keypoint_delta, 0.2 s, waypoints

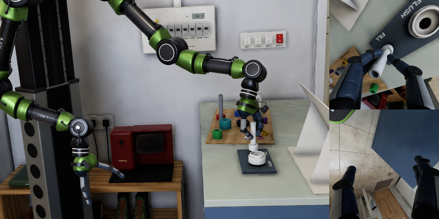R -251 666 1458, 55 83 -4, 78 -50 38, 126, tips 0 -75 146, 12 74 147, -12 74 147. L 303 528 1570, 20 97 15, -75 25 -61, 10, tips 0 14 146, 12 -11 146, -12 -14 147. Base. Camera 1500, -1 26 97, 100 5 0

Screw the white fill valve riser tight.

R501500500499500501499500500t500500500i500500500m500500500 L497500534510497465502502414t500484494i500510496m500512495 B500500500
